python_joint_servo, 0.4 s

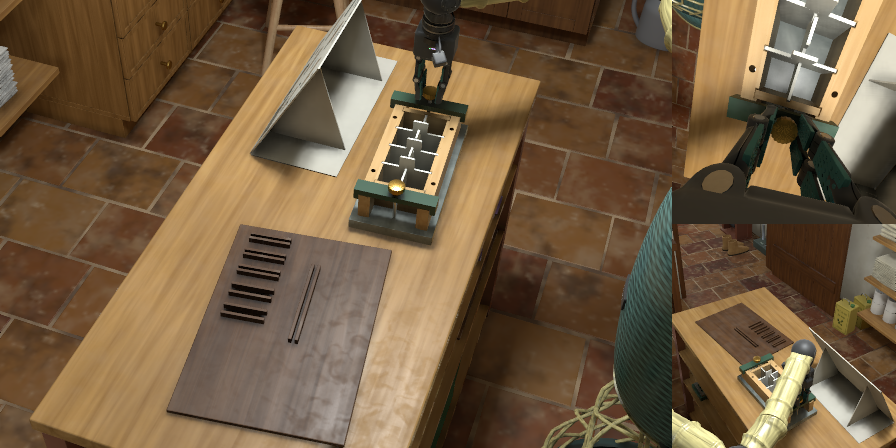R joints 115 74 70 111 98 92 -55, 644 -460 127, 0 0 -100, 100 2 0, 29. Torso joints 527. Camera 345 1178 1415, 20 -67 -72, -95 -31 2
arm.servo_j([2.010, 1.295, 1.227, 1.943, 1.704, 1.601, -0.957])
arm.gripper.move(0.029)
torso.move(0.527)

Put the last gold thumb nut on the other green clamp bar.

arm.servo_j([2.003, 1.294, 1.220, 1.943, 1.700, 1.590, -0.957])
arm.gripper.move(0.020)
